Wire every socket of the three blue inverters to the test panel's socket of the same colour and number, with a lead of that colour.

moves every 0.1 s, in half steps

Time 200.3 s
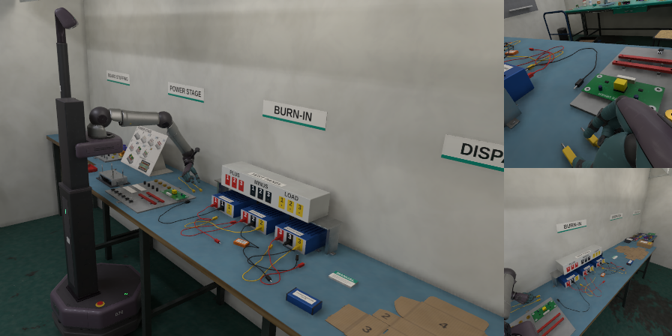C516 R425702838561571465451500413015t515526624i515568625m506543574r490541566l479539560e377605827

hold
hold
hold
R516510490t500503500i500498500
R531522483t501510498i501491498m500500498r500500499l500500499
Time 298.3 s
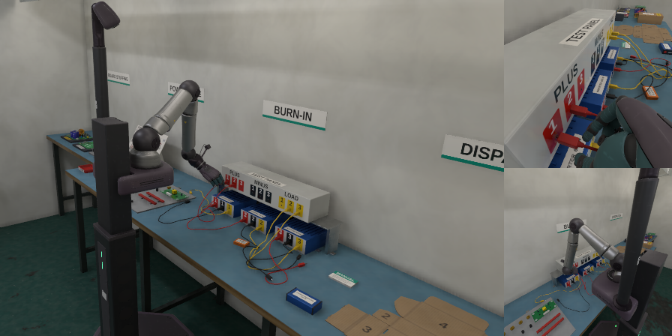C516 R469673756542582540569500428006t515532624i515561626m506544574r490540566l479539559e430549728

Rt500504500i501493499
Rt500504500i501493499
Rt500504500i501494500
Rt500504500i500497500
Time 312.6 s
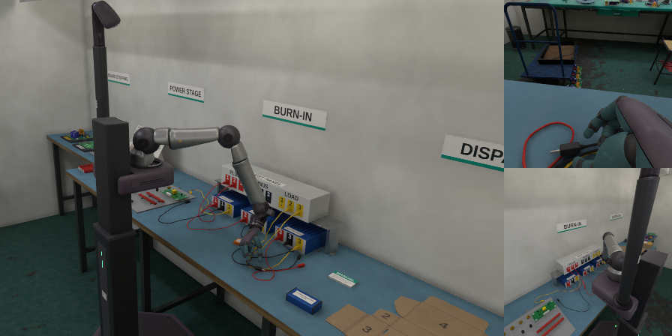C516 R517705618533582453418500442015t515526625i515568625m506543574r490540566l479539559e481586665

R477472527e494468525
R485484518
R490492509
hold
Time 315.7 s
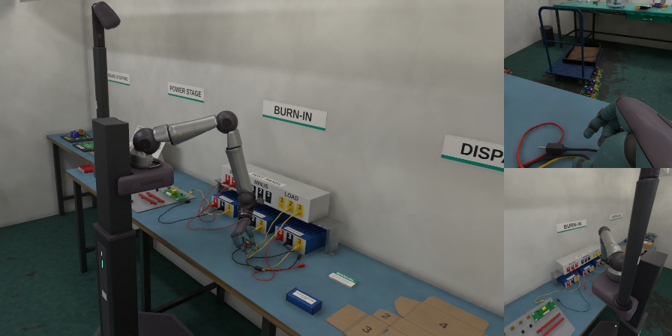C516 R511698622544582463436500423015t515526625i515568625m506543574r490540566l479539560e478574674

R513524456500460500500
R508520465500468500500
R506510479500480500500
hold
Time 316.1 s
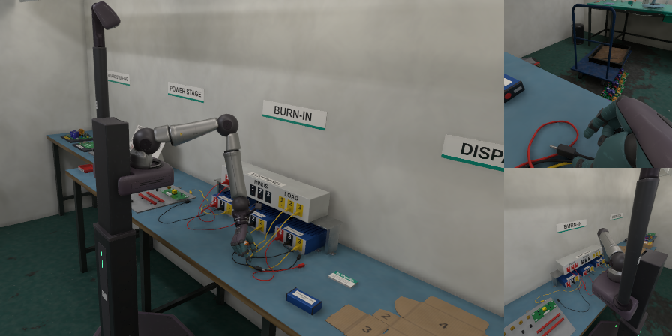C516 R513702616551582473453500412015t515526625i515568625m506543574r490540566l479539560e479578677

R499500496
hold
hold
hold
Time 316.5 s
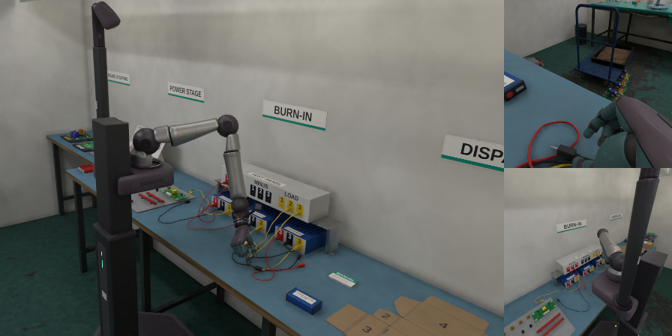C516 R514702616551582473454500411015t515526625i515568625m506543574r490540566l479539560e479579677

R513508492t500504499i500497499
R527522484500498498500t501510498i501491498m500500499r500500498l500501498
R534536479t500504499i500497499m500501500r499500500l500501500
R529546482t501508498i501493498m500500498r500500498l500500498
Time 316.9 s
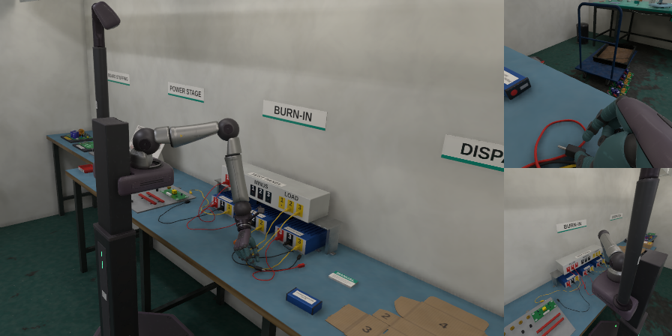C516 R518706613551582474455500411006t516532623i516563624m506543573r490540565l478540559e480582675

R518544489t499495501i499503501m500500501r500500501l500500501
R507536493e505538495
R500522498e502522502
Re501514504
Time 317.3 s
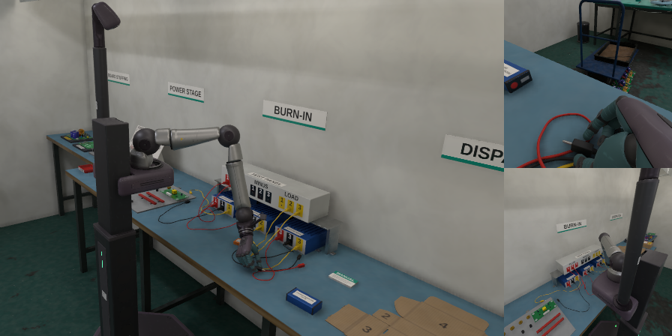C516 R520711612552582474455500411010t515529624i515566625m506543574r490540566l478539559e481589673

hold
hold
hold
Rt499498501
Rt499503500i500496500
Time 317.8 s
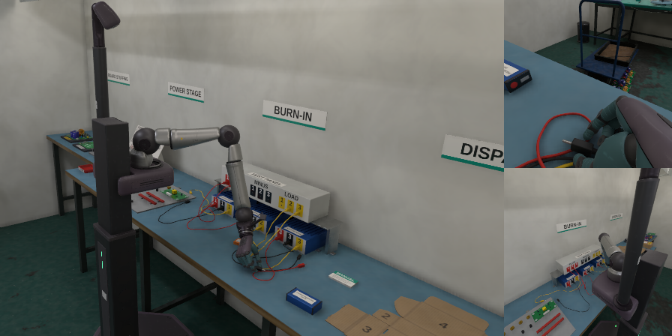C516 R520712612552581474455500411010t516529624i515566625m506543574r490540566l478539559e481589673

R498498500t499504500
R498496500t499504500i500496500
Rt499504500i500495500
Rt499505500i500495500
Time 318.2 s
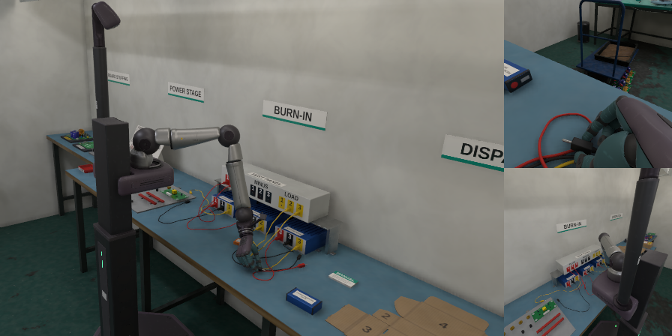C516 R520711612552582474455500411004t515533625i515561626m506543574r490540566l478539559e481589673

R498498500t500505500i501495500
R498490500t500503500
R498476500t500508498i501492498
R498462500t501515495i502485495m500500497r500500497l501500498
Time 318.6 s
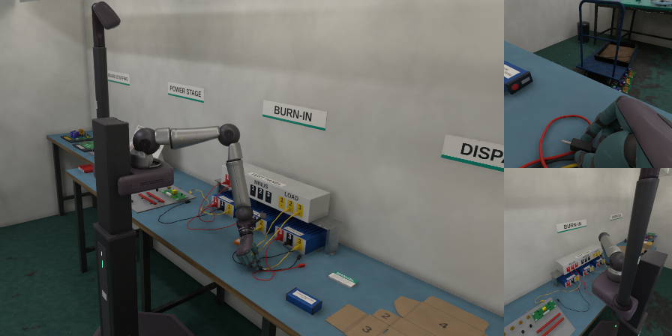C516 R520709612552582474455500411002t515534625i516558626m506543574r490540566l478539559e481588673

R498454500t502520493i503481493
R498458500m500500497r500500497l501501497
R498472500m500500497r500500497
Rm500500497l501500498
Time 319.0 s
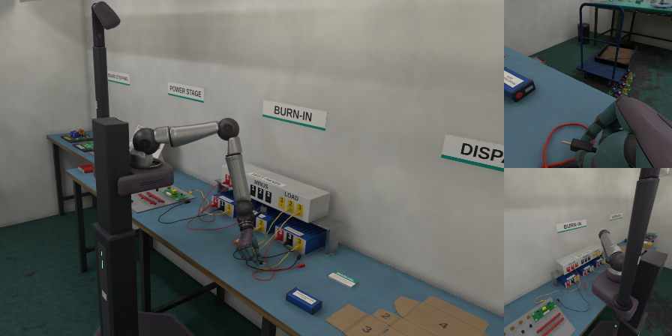C516 R520703612552582474455500411000t515535625i516557626m506543570r490540562l479540556e480582673

Rm500500497r500500497l500500498
hold
Rm500500497r500501497l500500498
R498494502500498500500
R501474504500494500500m500500497r500501498l500501498
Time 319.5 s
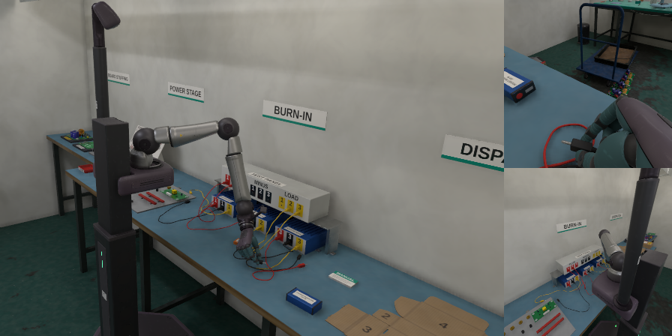C516 R520703612552582474455500411001t515535625i516557626m506544566r490541558l479540554e480581673

R507448509500490500500
R514414514500484500500m500501498r499501498l500501498
R517390517500480502500
R521370520500476502500e457388517
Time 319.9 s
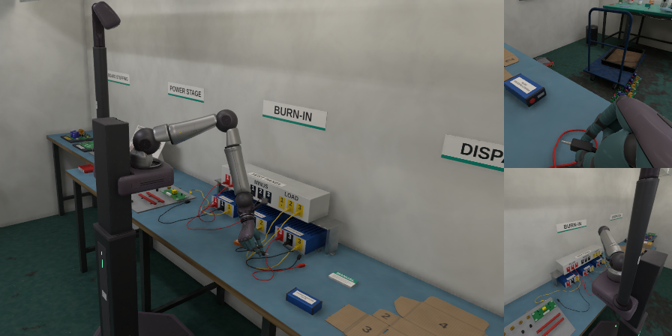C516 R522692614553582478462500408001t515535625i516557626m506545564r490542556l478541551e477571675

R523362522500474500500
R524358524500472500500
R524356524500472500500
R524356524500472500500
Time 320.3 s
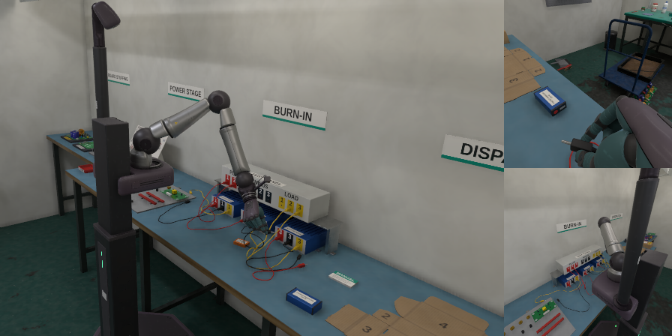C516 R526669619555582487477500403001t515535625i516557626m506545564r490542556l478541551e467551677

R524356524500472500500
R524356524500472500500
R524358528500472502500
R520360538500468502500
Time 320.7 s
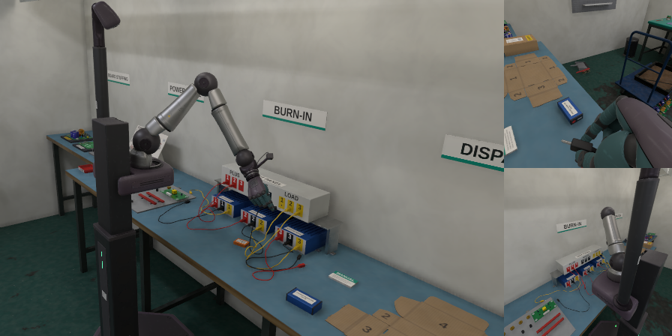C516 R531645623556582496492500400001t515535625i516557626m506545564r490542556l478541551e453533674

R512370553500464502500
R493402578500458500500
R475444601500456500500
R459498615500458502500
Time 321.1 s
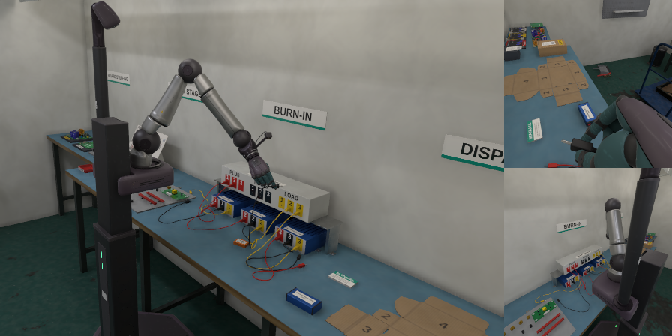C516 R531628635555583508514500401001t515535625i516557626m506545564r490542556l478541551e438522671

R449538615500462502500
R446568609500468502500
R443582604500472500500
R443586600502474500500
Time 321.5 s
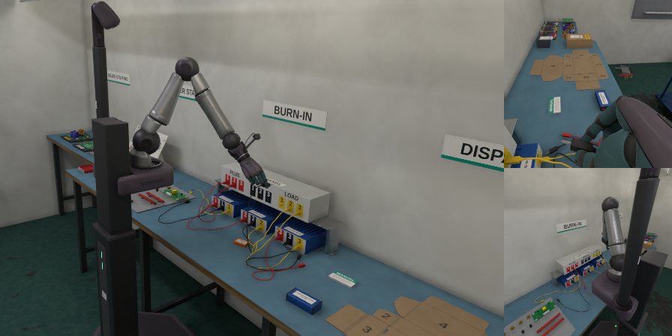C516 R523636654552584518533499406001t515535625i516557626m506545564r490542556l478541551e436522676

R441586602502474500500
R443586600502474500500
R441588602500474502500
R443588600500474502500
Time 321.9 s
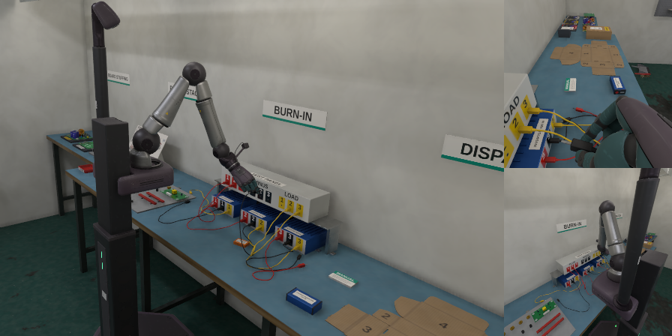C516 R513651671548584525547500412001t515535625i516557626m506545564r490542556l478541551e444527679

R443586602500474500500
R445586601500474500500
R451582603500474500500
R477568602500480500500
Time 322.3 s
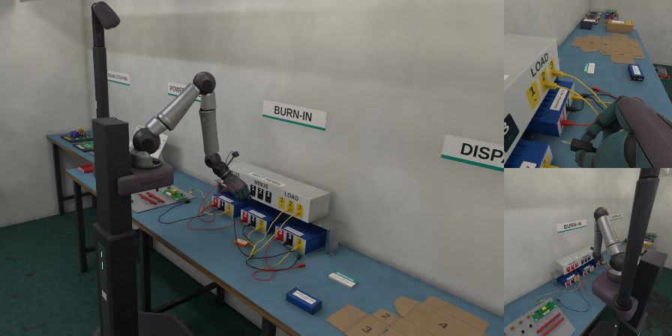C516 R504665689544584532560499420001t515535625i516557626m506545564r490542556l478541551e453537688

R508550601502484500500e526552549
R534530589e514536539
R549514571e506522527
R546502552e500512522
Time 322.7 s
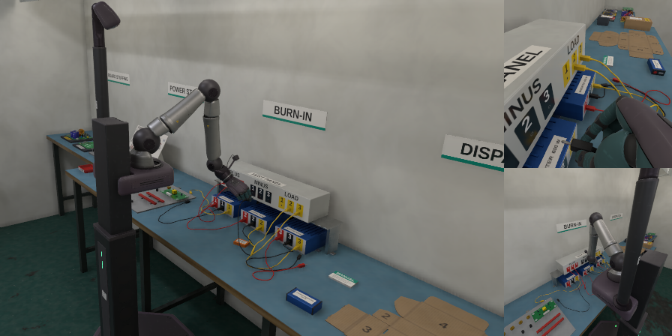C516 R508672704541584535565500424001t515535625i516557626m506545564r490542556l478541551e457544695

R538498539e499508516
R523498522e500504510
Re499504504
hold
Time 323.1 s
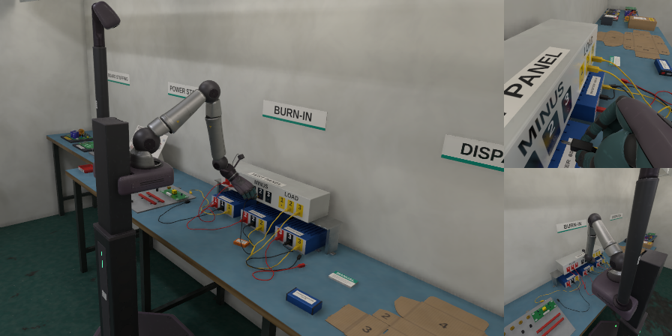C516 R513672709541584535565500424001t515535625i516557626m506545564r490542556l478541551e457545697

hold
hold
hold
R506498503498502502500
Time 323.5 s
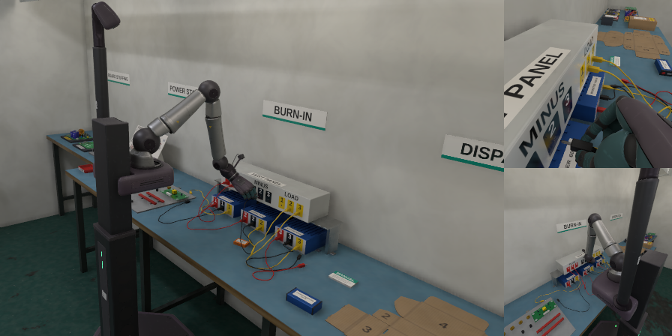C516 R513672709541584535565500424001t515535625i516557626m506545564r490542556l478541551e456545697

R511498506495502503500
R513498508
R509500508
R507498507
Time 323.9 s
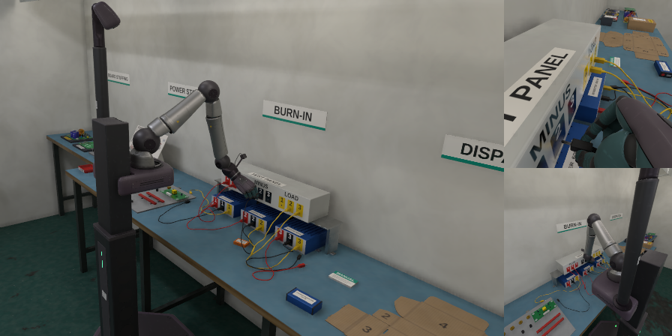C516 R515672711540585533564499424001t515535625i516557626m506545564r490542556l478541551e456546698

R507498507
R507498507
R507500505
R507500505
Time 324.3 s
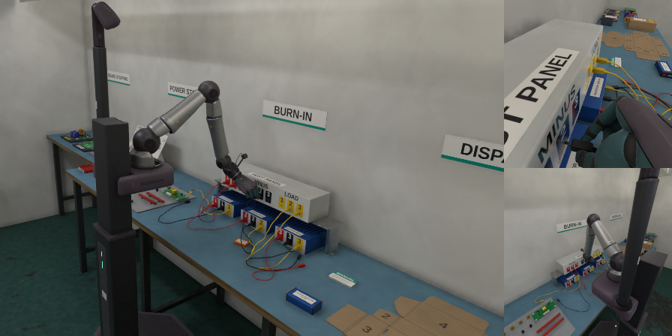C516 R516672712540585533564499423001t514535625i516557626m506545564r490542556l478541551e456546699

R507498505
hold
hold
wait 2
R500498502t506527488i505474488r500501500
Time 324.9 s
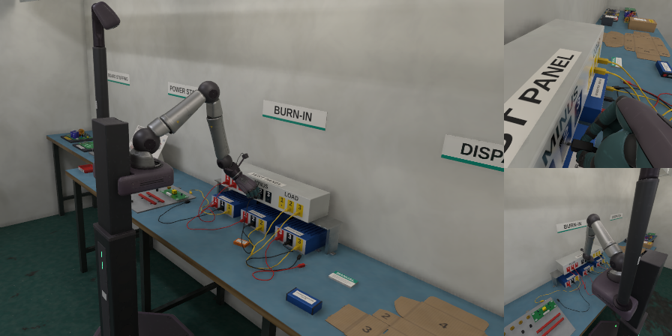C516 R517672712540585533564499423001t513535625i516557626m506545564r490542556l478541551e456546699

R501498504500502500500t507535483i507467482
Rm500500499
R503498507500504500500i507466481
R505498509502504500500
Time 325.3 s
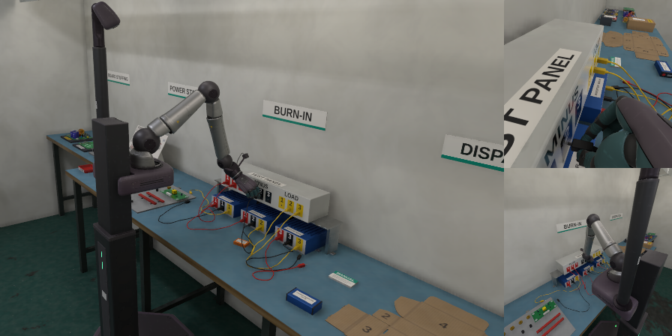C516 R517672713540586532563499423000t514536624i516557626m506545563r490543556l478541551e456546700

R506498511502506500500
R506498511502506500500
R508498513500506498500
R508498515500506498500
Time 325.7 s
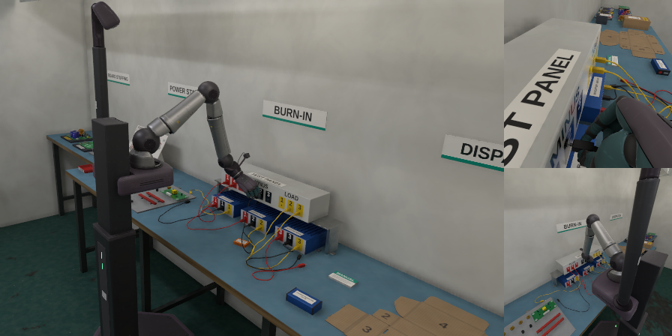C516 R518672713541586531560500420000t512537624i516557626m506545563r490543556l478541551e456547701

R510498516
R510498516500504500500t509534483
R508498515500504500500
R508498515
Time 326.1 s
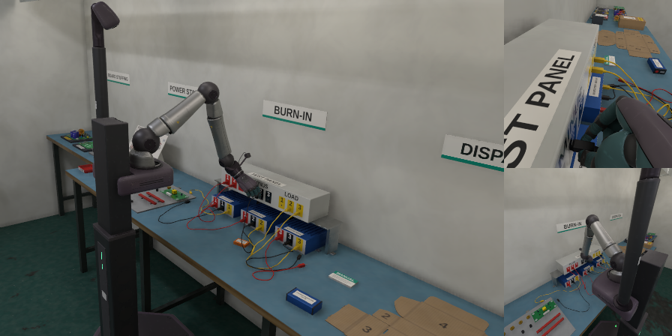C516 R518672714542586529557499418000t512537624i516558626m506545563r490543556l478541551e455547702

hold
R508498513502500498500t511533483
hold
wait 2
R505498509t506517494i503481493
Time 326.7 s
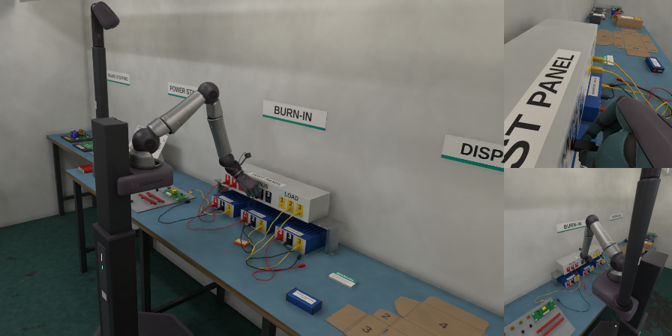C516 R518672715543586529556500417000t511538623i516558626m506545563r490543556l478541551e455548702

R499498504t500499500i500499500
R496498499t500498500i500502500
R492498497t501495500i500503499
Rt502489500i500508498m500500502r500499502l500499501
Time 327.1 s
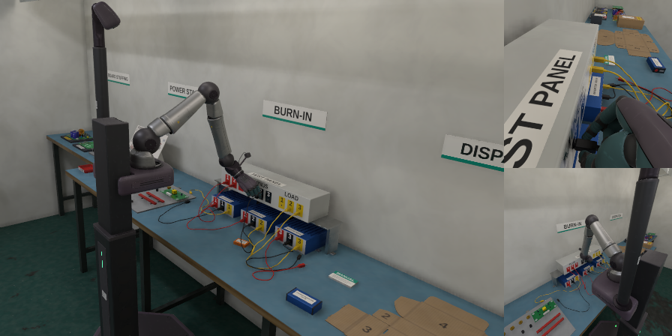C516 R518672715543585529557500418003t511536623i515562626m506545563r490543556l478541551e455547702

R491494492t503490501i500508499m500500504r500499504l500499504
R486480486m500499504l500499503
R478464472t502498500i499501500m500499507r500499506l501499505
R466460446i500498500m500499507l501499504
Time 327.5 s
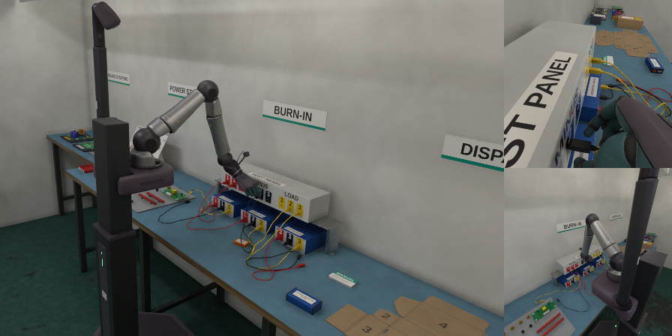C516 R516670714543585530557500418016t514526624i515570625m506544568r490541561l478540555e454545701

R463468419t501500500i500498500m500500502r500499505l501499504
R483486394500502500500m500500502r500500502
R515500381500504498500m500500502r500500502
R543510373502504498500l500500501
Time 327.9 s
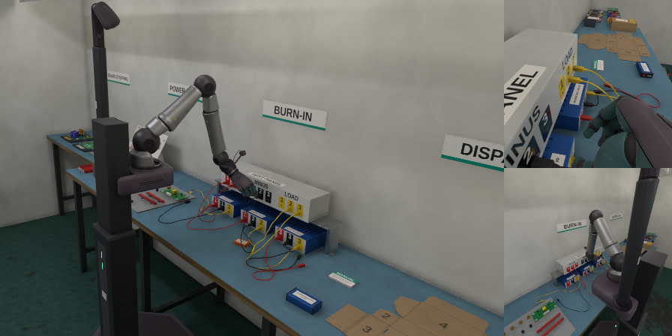C516 R513666699544585529556500417015t514526624i515568625m506543572r490540565l479539559e453539694

R555514371502504498500
R561514372502504498500
R563514374500506498500
R563514374500506498500
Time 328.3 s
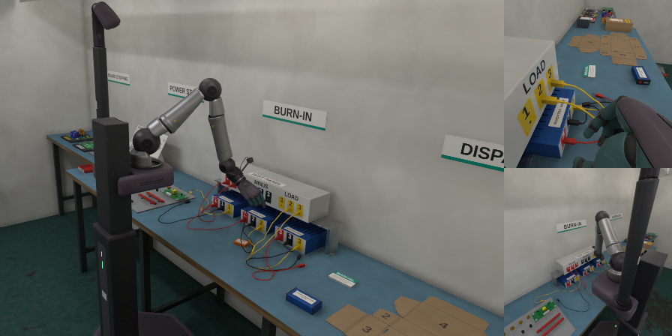C516 R523669678545584529554500416015t515526624i515568625m506543574r490540566l478539560e460542682

R563514374501506496500
R563514374
R563514374501504496500
R563514374502504498500
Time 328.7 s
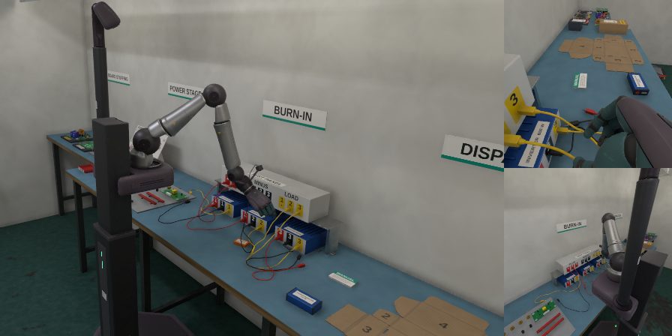C516 R534671657547584528552500415015t515526624i515568625m506543574r490540566l478539560e465547668

R563514374500504498500
R563514374500506498500
R563518376501506496500
R562530382
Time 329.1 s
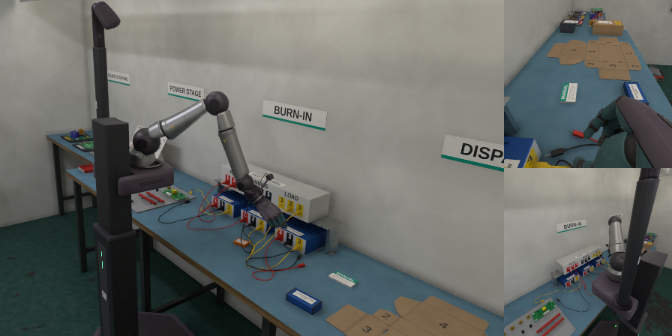C516 R545674636549583527550500413015t515526624i515568625m506543574r490540566l478539560e469553654

R560546392502504498500
R554570416500504498500
R546590441
R533598471
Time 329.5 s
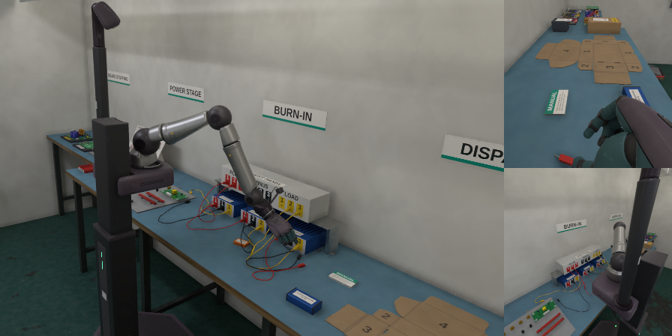C516 R555685621550583527548500412015t515526624i515568625m506543574r490540566l478539560e474567643

R524594490
R514578502
R509562506
R504538503
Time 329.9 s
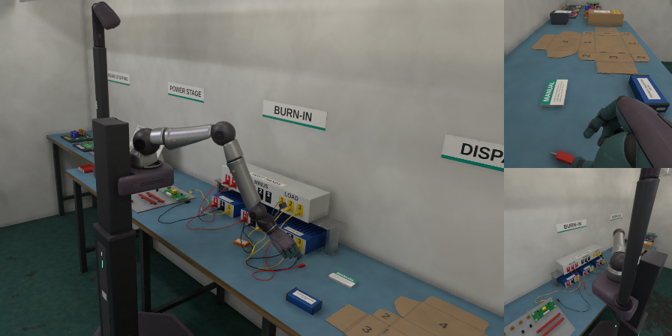C516 R559699620550582527548500412015t515526624i515568625m506543574r490540566l478539560e477581642

hold
R498504500
hold
hold
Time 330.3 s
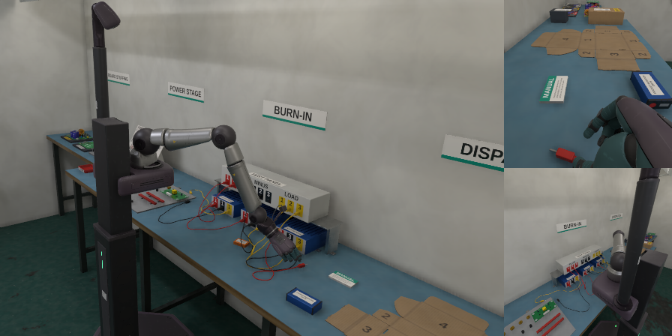C516 R559702620550582527548499412015t515526624i515568625m506543574r490540566l478539560e478583642

hold
hold
hold
R498496502
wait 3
R511510510
